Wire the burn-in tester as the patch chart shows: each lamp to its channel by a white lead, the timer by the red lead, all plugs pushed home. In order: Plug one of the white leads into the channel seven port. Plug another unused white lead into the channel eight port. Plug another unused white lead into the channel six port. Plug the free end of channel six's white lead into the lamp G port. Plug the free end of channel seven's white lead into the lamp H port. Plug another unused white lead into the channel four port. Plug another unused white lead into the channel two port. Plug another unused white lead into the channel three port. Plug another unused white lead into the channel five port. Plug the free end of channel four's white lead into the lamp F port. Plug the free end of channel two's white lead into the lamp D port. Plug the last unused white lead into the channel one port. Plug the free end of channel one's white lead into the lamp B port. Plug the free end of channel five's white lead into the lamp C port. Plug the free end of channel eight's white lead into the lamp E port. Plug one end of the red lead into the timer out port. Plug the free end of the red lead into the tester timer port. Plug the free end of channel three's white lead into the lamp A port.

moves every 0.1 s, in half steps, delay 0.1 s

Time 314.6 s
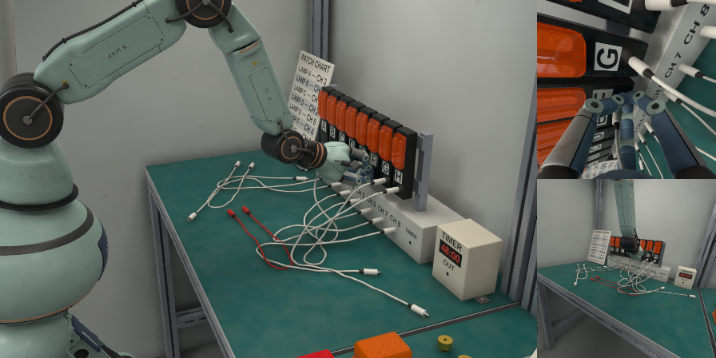C523 R556642573581545539448585510000t500496646i505504649m496504649e468535538

hold
hold
hold
hold
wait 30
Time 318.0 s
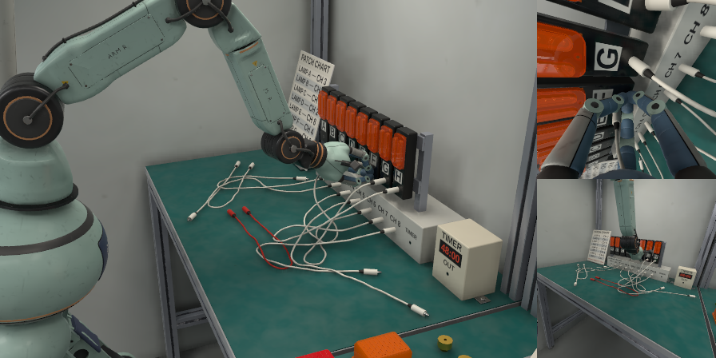C523 R556642573581545539448585510000t500496646i505504649m496504649e468535538

hold
hold
hold
hold
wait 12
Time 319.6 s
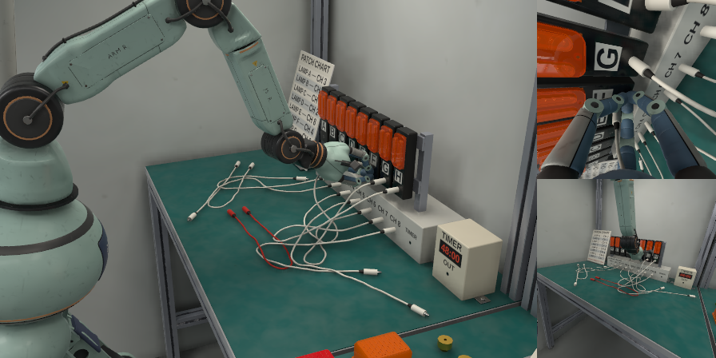C523 R556642573581545539448585510000t500496646i505504649m496504649e468535538

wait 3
R492500497
R483500494
R472500492
R463500491
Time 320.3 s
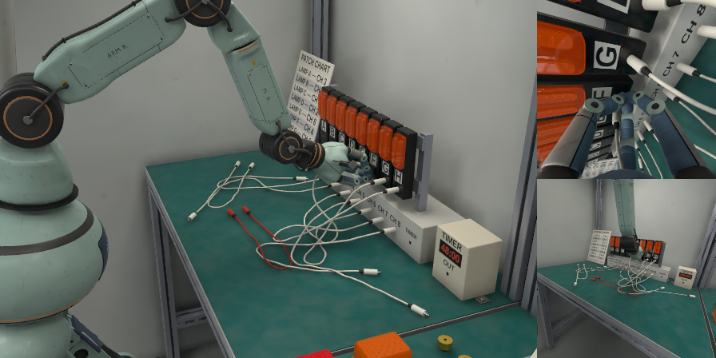C523 R553642572581545539448585510000t500496646i505504649m496504649e467534537

R450500490
R440500491
R430502494
R426506498
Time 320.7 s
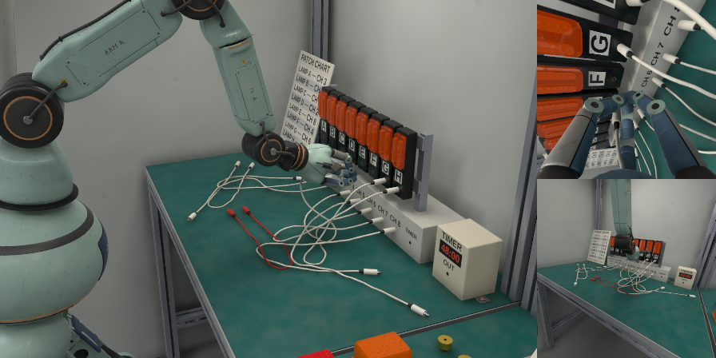C523 R542642570581545539448585510000t500496646i505504649m496504649e464530538

R425510507
R428510517
R430512525
R433516531
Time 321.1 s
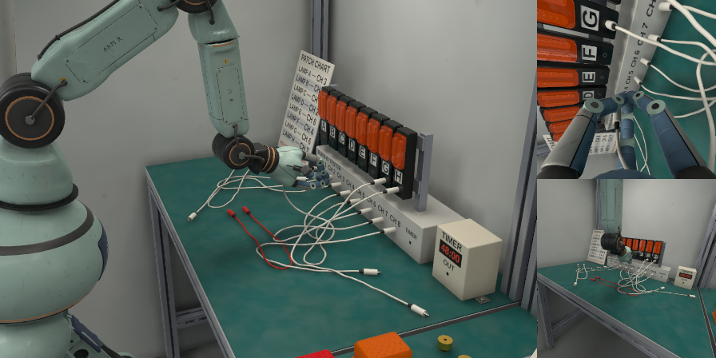C523 R526643572581545538448585510000t500496646i505504649m496504649e462529543

R440518540
R444520548
R452524555
R458524559
